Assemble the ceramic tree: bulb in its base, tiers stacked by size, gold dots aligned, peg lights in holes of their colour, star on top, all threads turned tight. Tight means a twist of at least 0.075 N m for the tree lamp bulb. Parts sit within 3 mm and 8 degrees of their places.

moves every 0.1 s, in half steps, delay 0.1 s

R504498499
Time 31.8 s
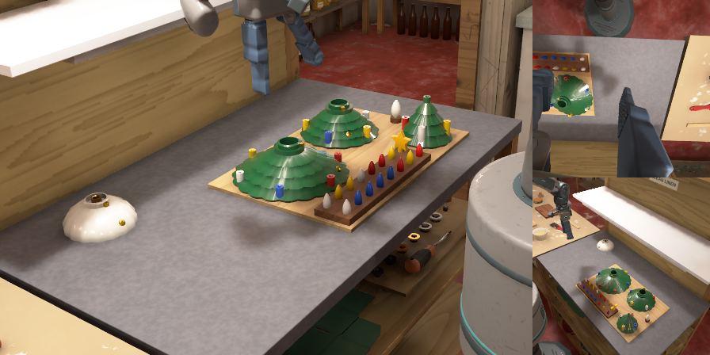C527 R491602515500600499421499439090e571492489

R504502499
R504510499e498514501
R502524499e498530501
R502536499e498540501
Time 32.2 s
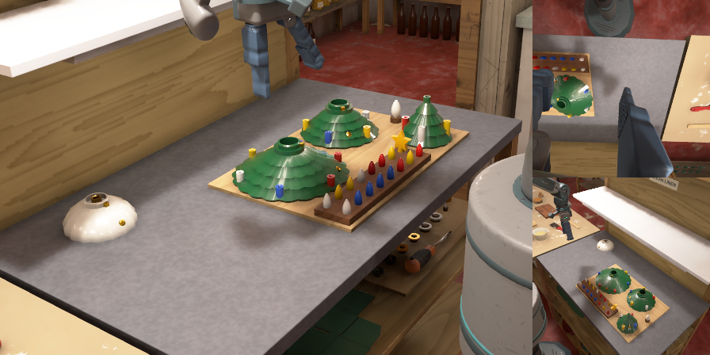C527 R491604515500600499421500439090e571493489

R503544501e496542501
R504548501e494544502
R504546499e496544501
R504540499e498542501
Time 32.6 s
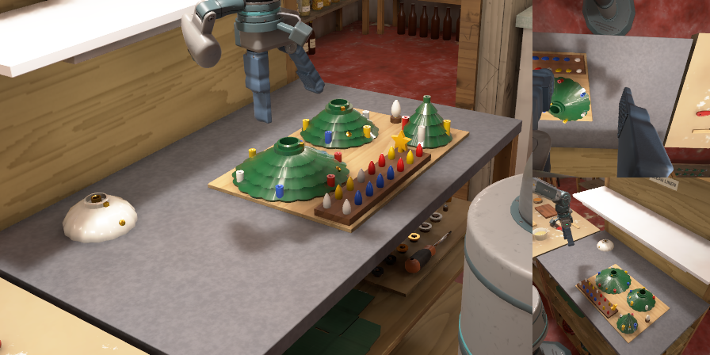C527 R491616515500600499421500439090e570505489

R504538499e498540501
R504534499e500540500
R502538499e498542501
R503538501e498542501
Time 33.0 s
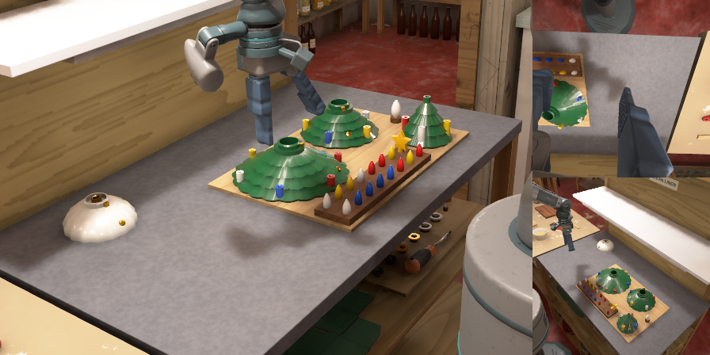C527 R491625515500600499421500439090e570513489

R503538501e498542501
R504536499e500542500
R504540499e498542501
R504538499e498542501
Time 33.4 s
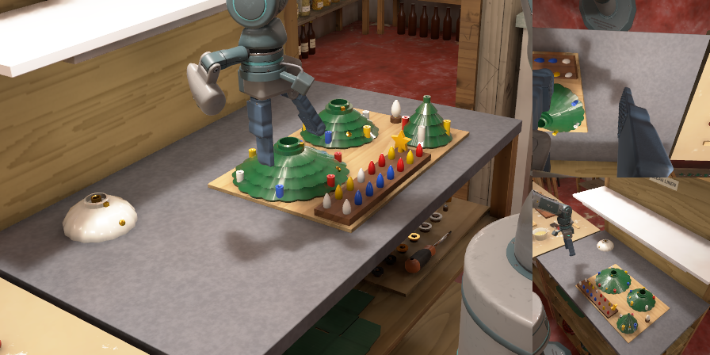C527 R491634515500600499421500439090e571523489

R502532499e502540499
R502518499e504534499
hold
hold
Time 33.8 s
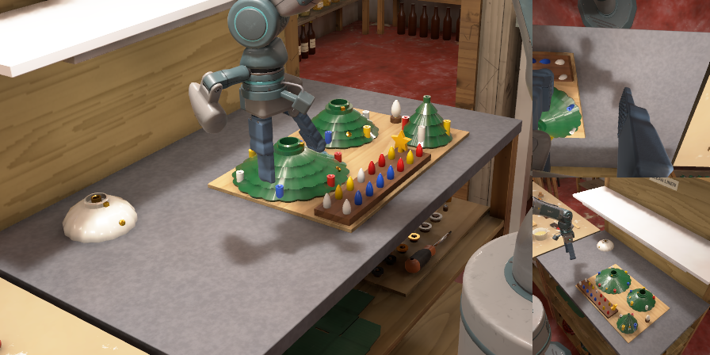C527 R491639515500600499421500439090e572529489

hold
hold
hold
R501502502497494499476
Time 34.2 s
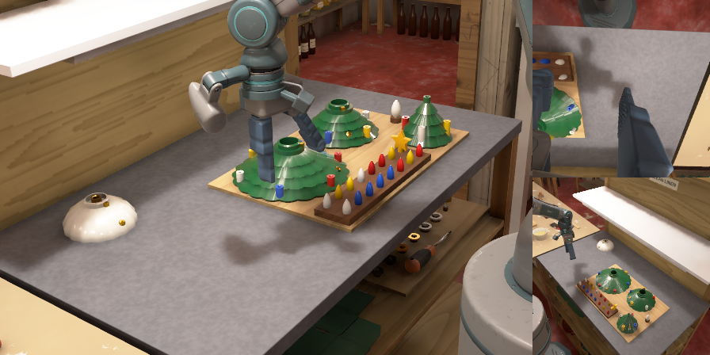C527 R491639515500600499421500439090e571529489

R495506504496486495500
R487514506495474491500
R479520507491460486500
R472526511492450480500
